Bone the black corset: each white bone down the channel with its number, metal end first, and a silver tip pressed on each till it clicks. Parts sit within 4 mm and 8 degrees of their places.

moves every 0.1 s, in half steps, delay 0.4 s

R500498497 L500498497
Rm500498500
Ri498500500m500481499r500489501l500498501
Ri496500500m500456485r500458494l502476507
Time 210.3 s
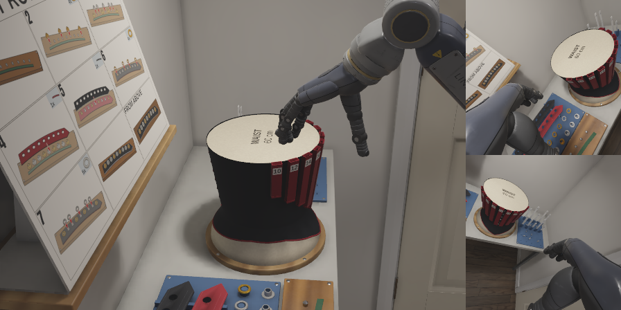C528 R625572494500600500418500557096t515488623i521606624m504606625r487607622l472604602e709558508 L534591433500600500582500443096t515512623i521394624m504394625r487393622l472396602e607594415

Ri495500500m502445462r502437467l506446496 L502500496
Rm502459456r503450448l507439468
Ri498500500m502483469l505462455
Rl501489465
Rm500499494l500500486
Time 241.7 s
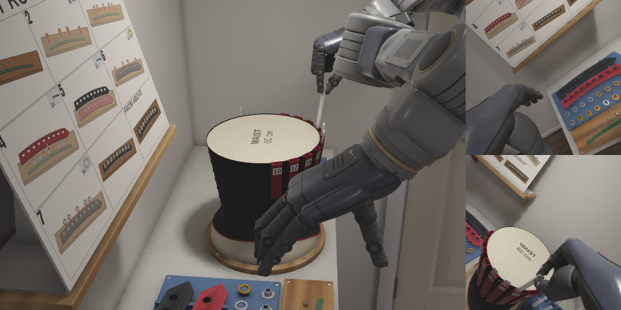C528 R544600508474596494404474493000t516539624i517551625m507545563r489543556l478542551e630567576 L523590363500600500599500486096t515512623i521394624m504394625r487393622l472396602e549555429

Rt500499500i500501500
R503500497t501498500i500502500
Rt501497500i500503500
Rt501496500i500504500
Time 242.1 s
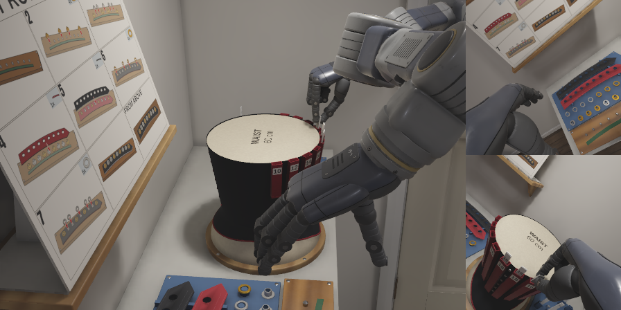C528 R542614507474596494404473493000t515539624i517552625m507545563r489543556l478542551e630579575 L523590363500600500599500486096t515512623i521394624m504394625r487393622l472396602e549554429

Rt500494500i499508500m500500502r500498504l501498503
Rt500497500m500499507r500499504l500499503
Rm500499505r500498507l501498505
Rm500497505l500499503
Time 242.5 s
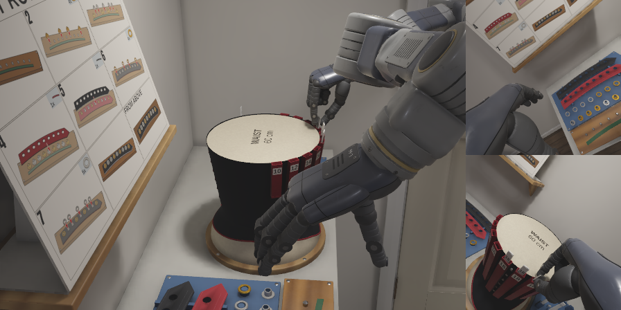C528 R542614507474596494404473493000t515536624i517554626m507545563r489543556l478542551e630580574 L523590363500600500599500486096t515512623i521394624m504394625r487393622l472396602e549554429

Rm500499504r500500504
Rr500500502l500500502
Rr500500502
Rm499501502
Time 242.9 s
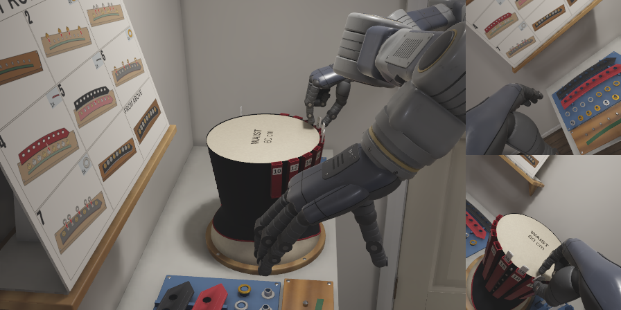C528 R542614507474596494404473493006t515532624i516562626m507544569r490541562l478540555e630580574 L523590363500600500599500486096t515512623i521394624m504394625r487393622l472396602e549554429

Rr500500502l501500502
R503494500
R504476502
R504458507m500500501
R492452538505506496500
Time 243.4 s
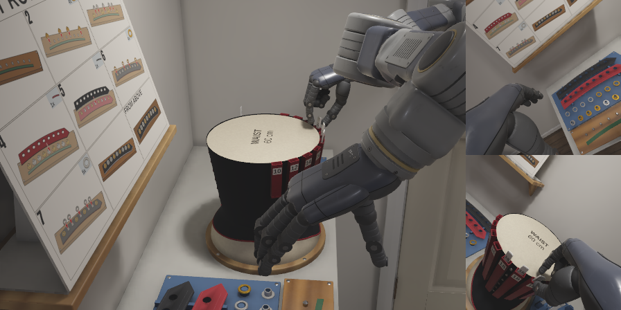C528 R542614507474596494404473493005t516532624i516562626m506543573r490540565l478540558e630580574 L523590363500600500599500486096t515512623i521394624m504394625r487393622l472396602e549554429

R476460572509514495500e515444506
R461484597511516494500
R453512609509516492500
R449528612508514494500
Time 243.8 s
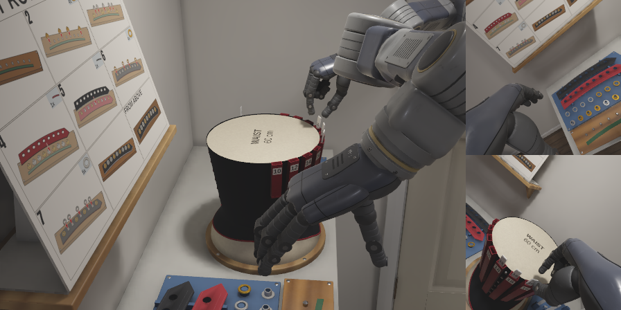C528 R542608509474596494404473493005t516532624i516562626m506543574r490541566l479539559e630576575 L523590363500600500599500486096t515512623i521394624m504394625r487393622l472396602e549554429

R449534612509514495500e492504499
R448536610509514495500e486504501
R448536607509514495500e474506500
R448540607509514495500e466506500
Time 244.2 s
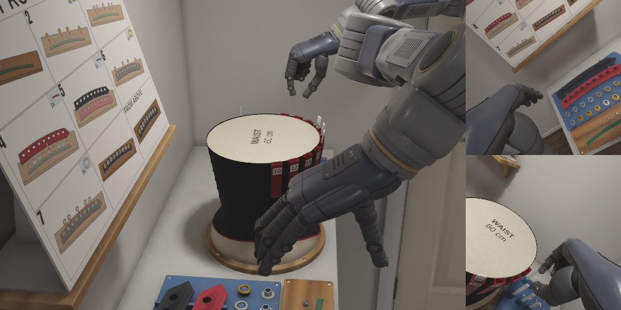C528 R533607531479598504402479502005t516532624i516562626m506543574r490541566l479539559e633569575 L523590363500600500599500486096t515512623i521394624m504394625r487393622l472396602e549554429

R448542607509512495500
R447542606508512494500
R447542606508514494500
R447544603508514494500e440514490
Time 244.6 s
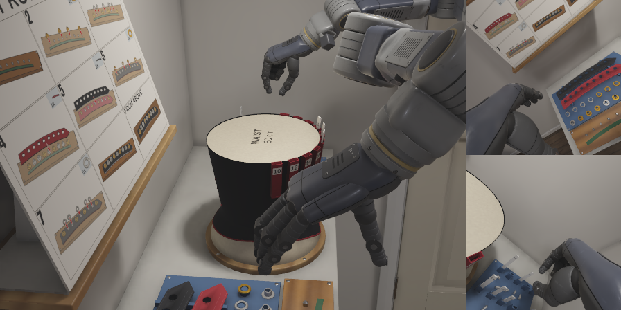C528 R522615555484598512402483511005t516532624i516562626m506543574r490541566l479539559e630570575 L523590363500600500599500486096t515512623i521394624m504394625r487393622l472396602e549554429

R451544595507512496500e437514487
R466542562506508498500
R482540525503504497500
R494522502503502500500
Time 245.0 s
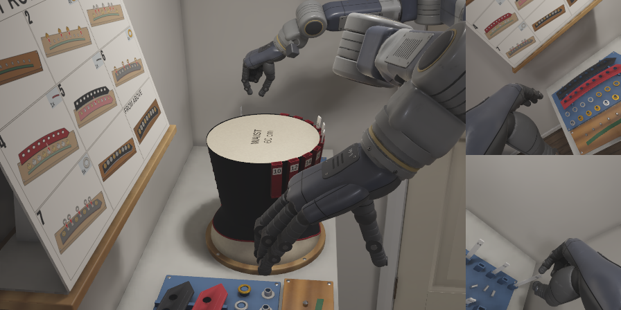C528 R510625580491598518403487520005t516532624i516562626m506543574r490541566l479539559e620573575 L523590363500600500599500486096t515512623i521394624m504394625r487393622l472396602e549554429

R499506496
R502498496
hold
hold
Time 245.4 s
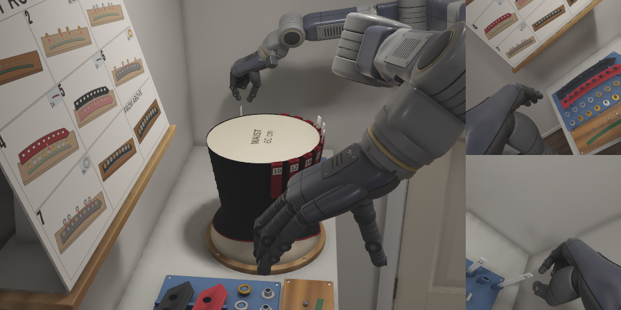C528 R504634592495598521404490525005t516532624i516562626m506543574r490541566l479539559e610576572 L523590363500600500599500486096t515512623i521394624m504394625r487393622l472396602e549554429

hold
hold
R502496496
hold
hold
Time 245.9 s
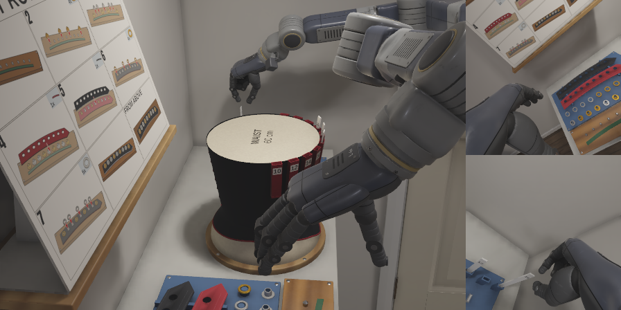C528 R504635591494597522404489525005t516532624i516562626m506543574r490541566l479539559e610577572 L523590363500600500599500486096t515512623i521394624m504394625r487393622l472396602e549554429

hold
R495512497
R489526496
R491532495
R495528497t499503500i500495500
R499516498t499504500
Ri500494500
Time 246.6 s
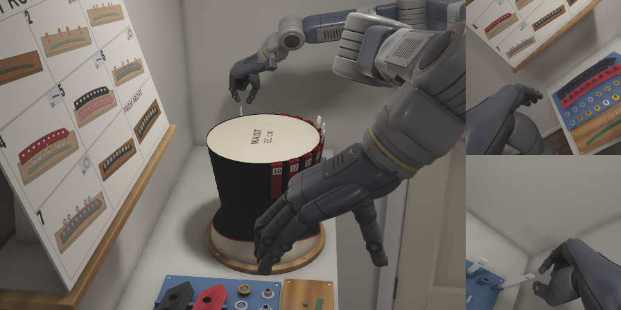C528 R503635591494597522404489525005t516532624i516562626m506543574r490541566l479539559e610578572 L523590363500600500599500486096t515512623i521394624m504394625r487393622l472396602e549554429

Rt500504500i501494500
Ri501494500
Rt500503500i501495499
R502494499t500504500
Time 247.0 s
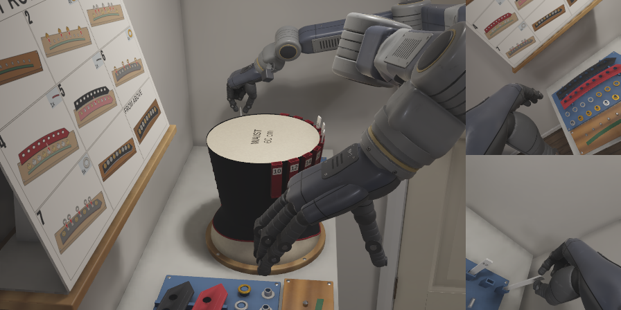C528 R501642591494597522404489525001t515534624i516558626m506543574r490541566l479539559e607581571 L523590363500600500599500486096t515512623i521394624m504394625r487393622l472396602e549554429

R502476499t500503499i500496499r500500499e494482502
R502452499500498500500t501509497i501494498m500500498r500500497l500500498
R503422497502490499500t502513495i502490496m500500497
R503398495500480497500m500500497r500500497l501500497
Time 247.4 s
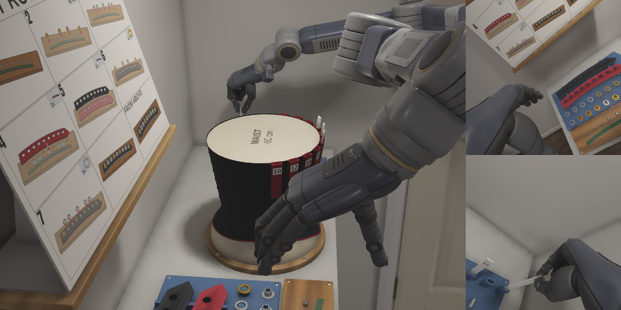C528 R501642591494597522404489525000t515537624i517552626m506543574r490541566l479539559e607581571 L523590363500600500599500486096t515512623i521394624m504394625r487393622l472396602e549554429

R506388485500466497500i502488495m500500497r500500497
R511390473499452498500m500500497l501501498e512468505
R517396460500444497500m500500497r500500497l501501498e511470504
R522404448500440497500e504478502
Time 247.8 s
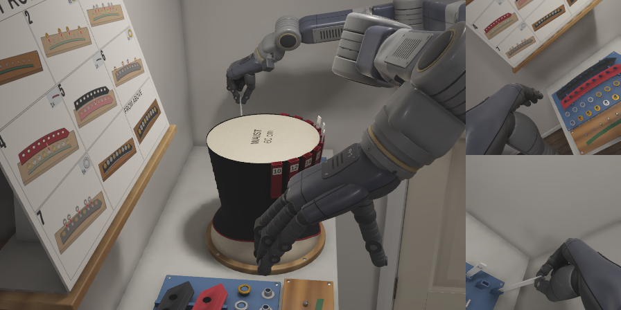C528 R501632591494597522403489522000t515538624i517551626m506543573r490540564l478539558e608576572 L523590363500600500599500486096t515512623i521394624m504394625r487393622l472396602e549554429

R526416434500440497500i501488496m500500497r500501497l500500498e498486501
R530424426500440497500e496484498 Le500500500
R533434418500440497500m500500497r500501497l500500498e487484497
R535442414502440496500e483486496
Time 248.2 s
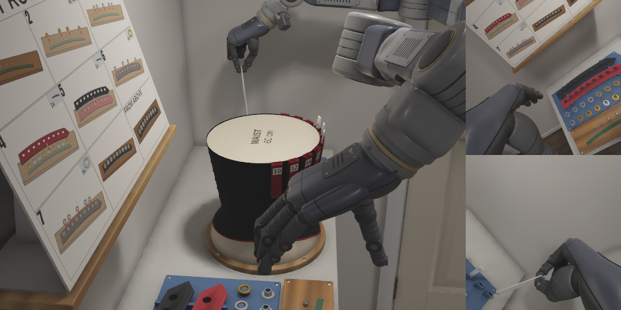C528 R503609586489598519401491490000t515539624i518551625m506543569r490540561l479540555e611568573 L523590363500600500599500486096t515512623i521394624m504394625r487393622l472396602e549554429

R537448410503440497500i502489496m501501498r500501498l500501498e481486495
R539454406500442497500e482488494
R541460402500444497500e478492492
R541464399503444497500m500501499r500501499e474490490
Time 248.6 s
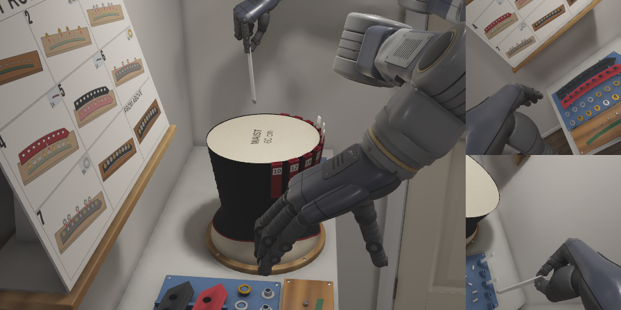C528 R508594573484598514412492452000t515539624i517551625m506543566r490541559l479540553e612565573 L523590363500600500599500486096t515512623i521394624m504394625r487393622l472396602e549555429

R543468398503444497500e471488490
R541470396503444497500e460490486
R541474396503444497500e458490483
R541476396502444499500e452490480
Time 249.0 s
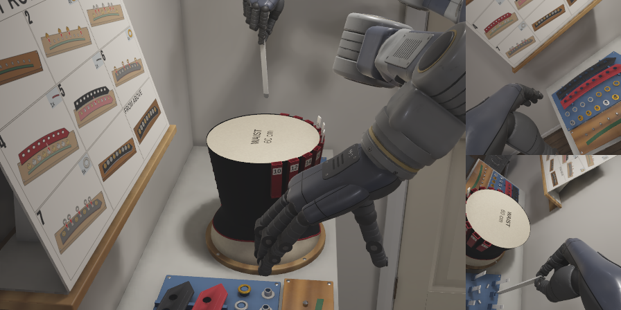C528 R517582551480598507446495416000t515538624i517551625m507544564r490542556l478541551e609562572 L523590363500600500599500486096t515512623i521394624m504394625r487393622l472396602e549555429

R541476396502444499500e452490477
R541476396503444500500e445486471
R541478396503444500500e445490468
R543482398503444500500e440492462
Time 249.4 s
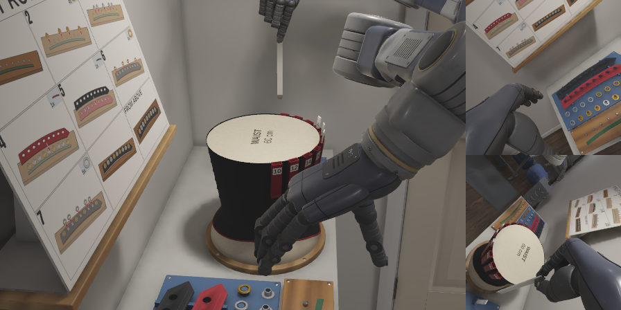C528 R525575528479598501485498401000t515538624i517551625m507545563r490543556l478541551e603560570 L523590363500600500599500486096t515512623i521394624m504394625r487393622l472396602e549554429

R541486399501442502500e436490454
R538492401501442502500e436490447
R533508408503442500500
R528524420501444502500
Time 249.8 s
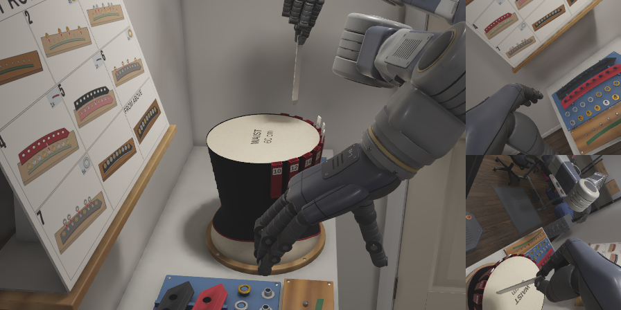C528 R534570506480598494527500404000t515538624i517551625m507545563r490543556l478541551e592557564 L523590363500600500599500486096t515512623i521394624m504394625r487393622l472396602e549554429

R516536453500462500500
R504542489500484500500t503512496e487524490
R501528504e500514503
Re504502505
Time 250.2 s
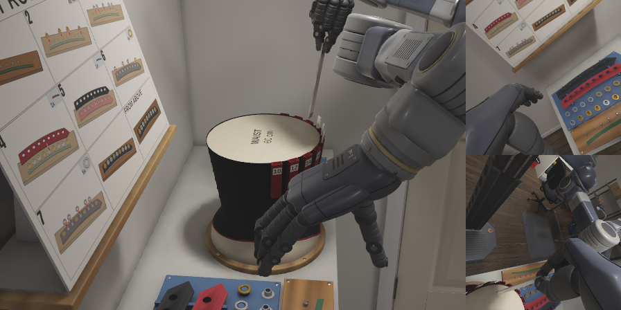C528 R542569484483598488566502425000t515538624i517551625m507545563r490543556l478541551e578555553 L523590363500600500599500486096t515512623i521394624m504394625r487393622l472396602e549555429

hold
hold
R500504500497502497500
R498510501496504495500
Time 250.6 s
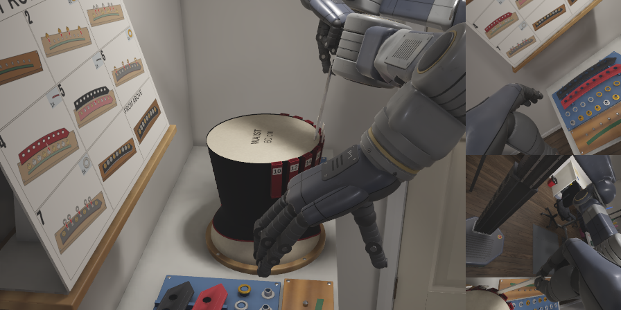C528 R543577478485598485578503438000t515538624i517551625m507545563r490543556l478541551e574560549 L523590363500600500599500486096t515512623i521394624m504394625r487393622l472396602e549554429

R500518503496506495500
R500526503497504497500
R498544504
R494562505
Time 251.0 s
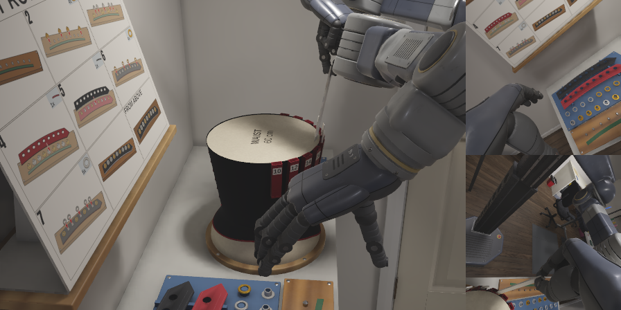C528 R543577479486598484578501437000t515538624i517551625m507545563r490543556l478541551e574560549 L523590363500600500599500486096t515512623i521394624m504394625r487393622l472396602e549554429

R491580505e510546510
R491594505e513550510
R492596506e509548505
R492586506e511548504
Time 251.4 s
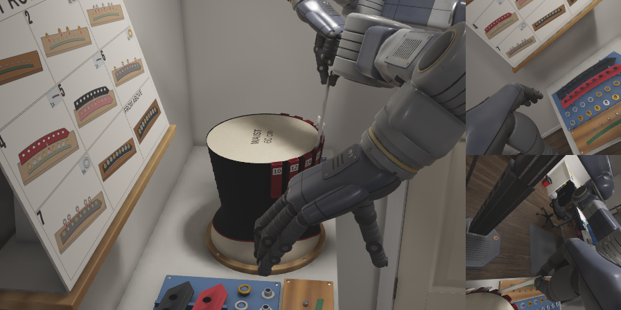C528 R543584479488598483576498435000t515538624i517551625m507545563r490543556l478541551e575565551 L523590363500600500599500486096t515512623i521394624m504394625r487393622l472396602e549554429

R494566505e510536502
R498546504t502509497i501492497e506522501
R500522503t501503499i501497499
R500506500t500499500i500501500
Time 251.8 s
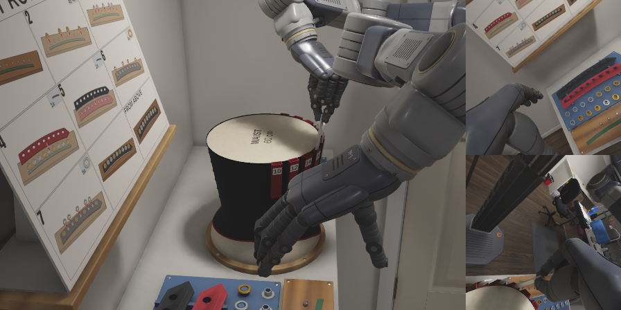C528 R540603481488598483576498435000t515538624i517551625m507545563r490543556l478541551e577576552 L523590363500600500599500486096t515512623i521394624m504394625r487393622l472396602e549554429

Rt500498500i500502500
Rt500497500i499503500
Rt500496500i499504500
Rt500493500i499509500m500500502r500500503l500500503
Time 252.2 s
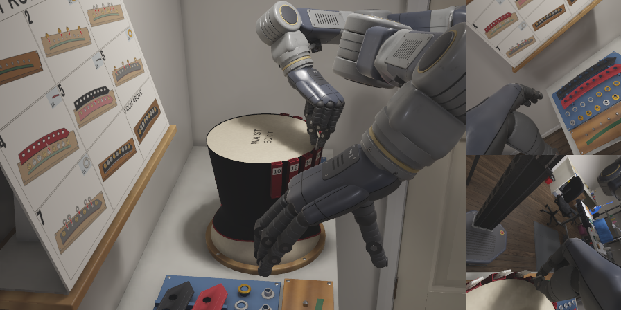C528 R539614482488598483576498435000t515538624i517551626m507545563r490543556l478541551e578581553 L523590363500600500599500486096t515512623i521394624m504394625r487393622l472396602e549555429

Rt500496500m500497505r500499504l500499503
Rt500499500i499505500m500498508r500498507l501498506
Rm499500505r500499504l500499504
Rm499500503r499501503l500500503
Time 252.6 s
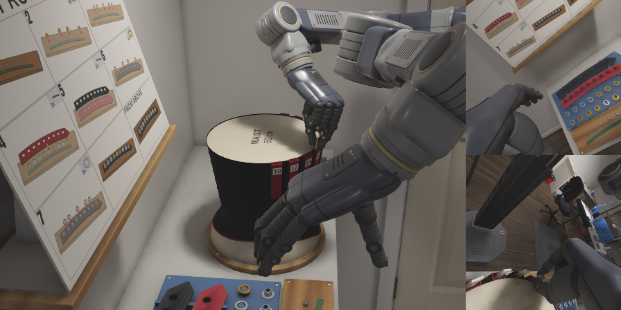C528 R539614482488598483576498435000t515535624i516554626m507545563r490543556l478541551e578581553 L523590363500600500599500486096t515512623i521394624m504394625r487393622l472396602e549554429

Rm500500502r500500502l500500502
Rm500500502r500500502
Rm500500502
Rm500500502r500499501l501500501
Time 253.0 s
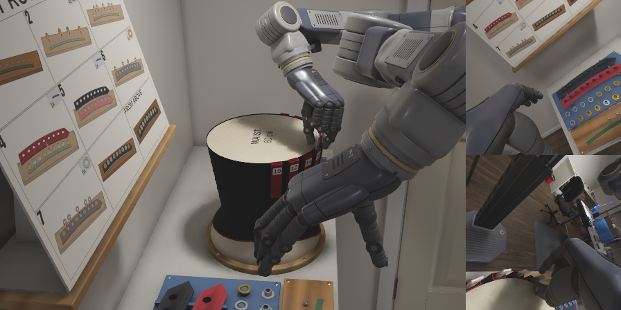C528 R539614482488598483576498435006t515531624i515562626m507543570r490541562l479540556e578581553 L523590363500600500599500486096t515512623i521394624m504394625r487393622l472396602e549554429

Rr500499501
hold
R503500500r500500501l500499501
R504500502r500500501
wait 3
R503480497
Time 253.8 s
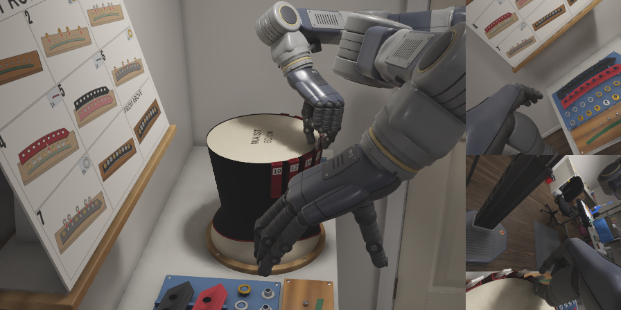C528 R539614482488598483576498435006t515532624i515562626m506543574r490540565l479539559e578581553 L523590363500600500599500486096t515512623i521394624m504394625r487393622l472396602e549554429

R506462501499506498500
R503456513500526497500
R500462531502548496500e539484538
R497476549502560496500e554488546
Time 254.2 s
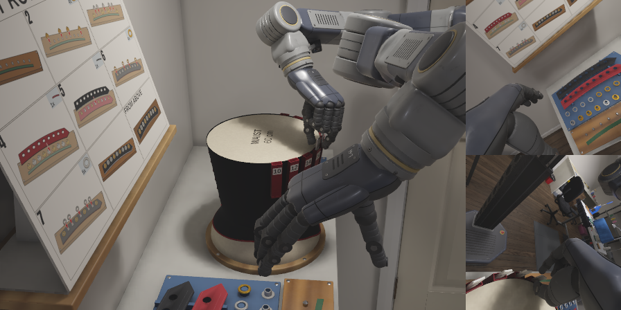C528 R539614482488598483576498435006t515532624i515562626m506543574r490540566l479539560e578581553 L523590363500600500599500486096t515512623i521394624m504394625r487393622l472396602e549554429

R491490562501564494500e561498546
R486498568501564494500e567502543
R485502570501564494500
R485504570499564496500
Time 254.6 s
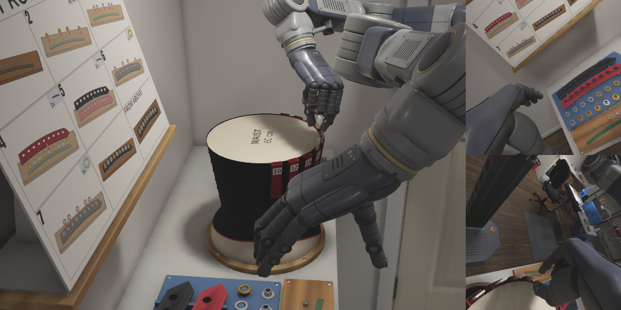C528 R539606486486598487558497418006t515532624i515562626m506543574r490540566l479539560e582578557 L523590363500600500599500486096t515512623i521394624m504394625r487393622l472396602e549554429

R485506570499564496500e564504527
R484506572499564496500e560498523
R484508572499564496500e561498520
R484510572496564495500e553502514
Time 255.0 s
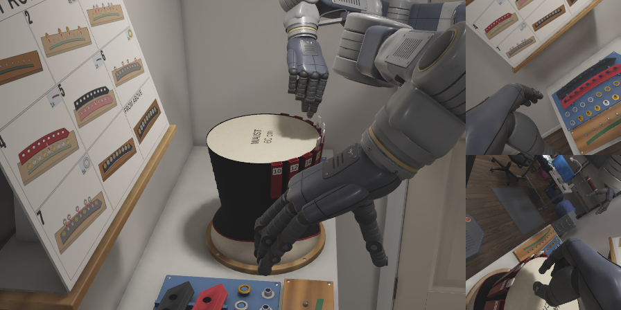C528 R535606502486599494513496401006t515532624i515562626m506543574r490540566l479539560e597578567 L523590363500600500599500486096t515512623i521394624m504394625r487393622l472396602e549554429

R483512571496564495500e551498512
R482516566497564497500
R482518564497564497500
R481522559496564498500
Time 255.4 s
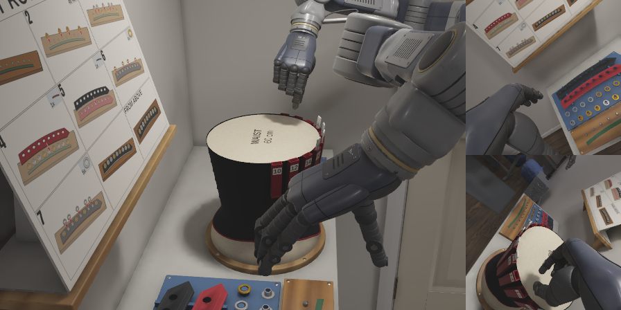C528 R532607516488599499470495405006t515532624i515562626m506543574r490540566l479539560e611579572 L523590363500600500599500486096t515512623i521394624m504394625r487393622l472396602e549554429

R483526555494564499500e532494505
R483534548494566499500
R483540542496566501500
R481550531496564501500
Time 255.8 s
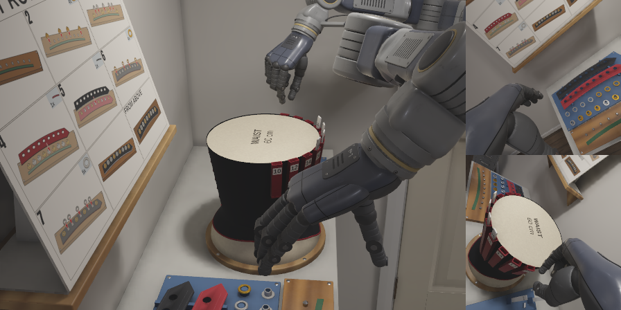C528 R527611533491600501425494435006t515532624i515562626m506543574r490540566l479539560e621579574 L523590363500600500599500486096t515512623i521394624m504394625r487393622l472396602e549554429

R481560521496564501500
R483570504496562501500
R482576491497558503500
R487564485497540503500
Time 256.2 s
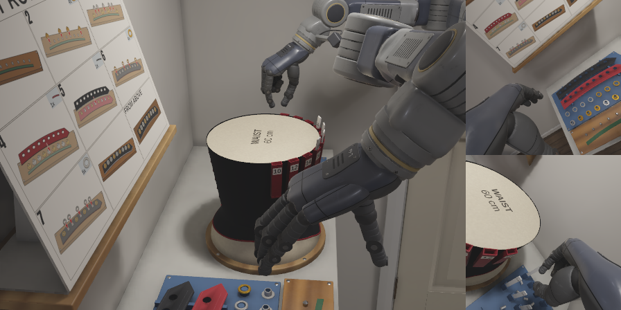C528 R523620544492600501403492478006t515532624i515562626m506543574r490540566l479539560e626578575 L523590363500600500599500486096t515512623i521394624m504394625r487393622l472396602e549554429

R492544484498520501500e477532488
R497522490500508500500e485512494
R502506496
hold
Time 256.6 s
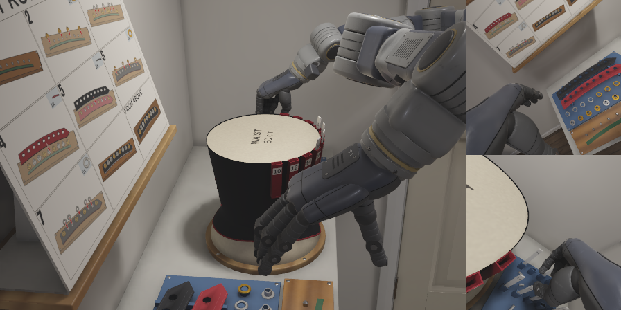C528 R520634545492600501402492518006t515532624i515562626m506543574r490540566l479539560e622586573 L523590363500600500599500486096t515512623i521394624m504394625r487393622l472396602e549554429

hold
R496512493
R494524487
R495530488
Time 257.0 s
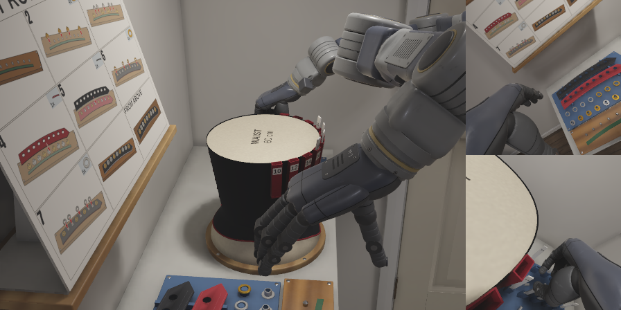C528 R518640543491600501404492527006t515532624i515562626m506543574r490540566l479539560e619590571 L523590363500600500599500486096t515512623i521394624m504394625r487393622l472396602e549554429

R498526491t500503500i500495500
R502516496t500504500i501494500
R502504499i501494500
Rt500503501i501494500
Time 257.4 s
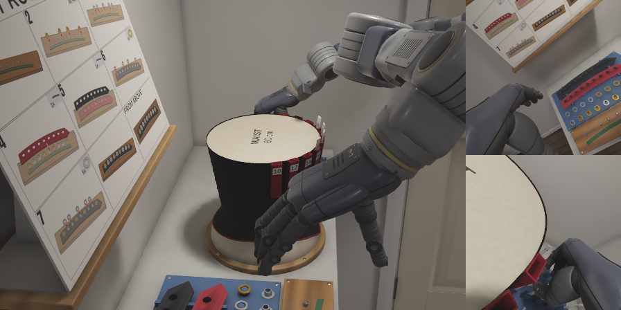C528 R518643542492600501404492527006t515532624i515562626m506543574r490540566l479539560e618592570 L523590363500600500599500486096t515512623i521394624m504394625r487393622l472396602e549554429

Rt500503501i501494500
Rt500504500
R502494499t500506499i500497499
R502478499i500496499
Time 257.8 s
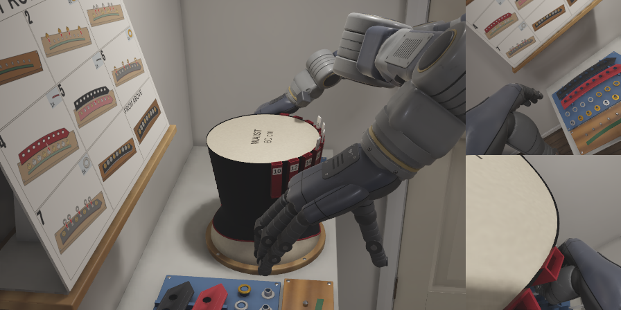C528 R517647541492600501404492527000t515536624i516556626m506543574r490540566l479539560e618594569 L523590363500600500599500486096t515512623i521394624m504394625r487393622l472396602e549554429

R504454499t501509497i501492497m500500499r500500498l500501498e495472509
R509424498501496502500t502513495i502488495m500500497r500500497l501500497e500452516
R516400497503490503500l501501497e510442518
R537392495501480504500m500500497r500500497l501501497e537442519
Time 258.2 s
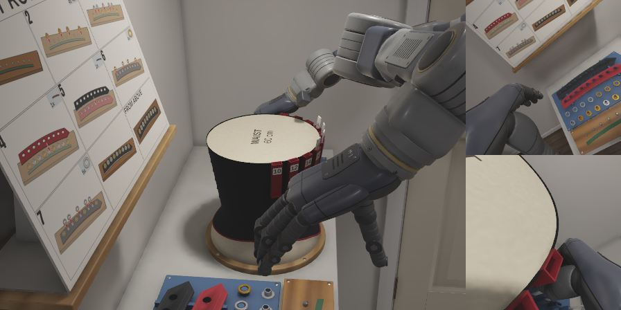C528 R517646541492600501404492527000t515537625i517551626m506543574r490540566l479539560e618594569 L523590363500600500599500486096t515512623i521394624m504394625r487393622l472396602e549554429

R559392490499472506500m500500497r500500497e564446518
R574396486499468506500m500500497r500500497l500500498
R576398482499466506500m500500497r500500497l500500498
R570398471498466504500
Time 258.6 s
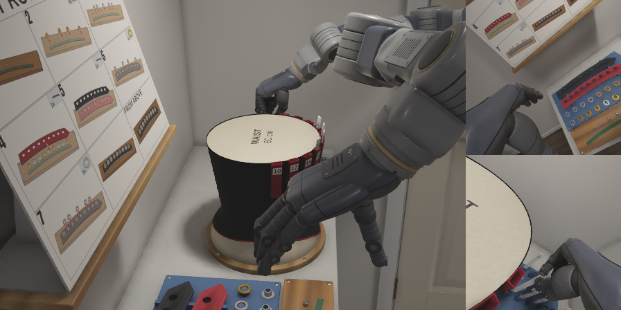C528 R518631541490600501403490524000t515539624i517551625m506543571r490540564l479539557e619585572 L523590363500600500599500486096t515512623i521394624m504394625r487393622l472396602e549554429

R559396462497466505500m500500497r500501497l500501498e543468498
R544396446497466505500e517468502
R532398435497466505500e490470503
R521410425497464505500m500501498r499501498l500501498e470476504 Le500498500
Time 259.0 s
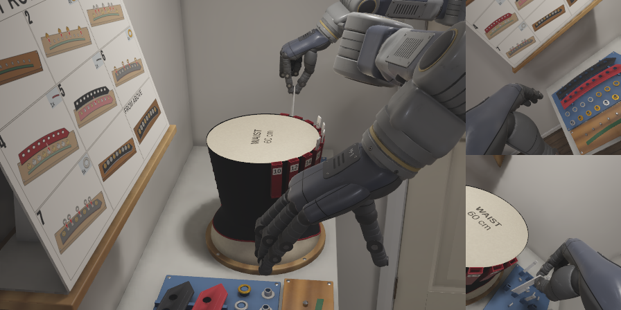C528 R534606538485599498401485498000t515539624i517551625m507543567r490540560l479540554e635575575 L523590363500600500599500486096t515512623i521394624m504394625r487393622l472396602e549554429

R514432426495464507500e461486503 Le500500500
R506480451495476504500
R499520480498490501500
R501524494498496501500
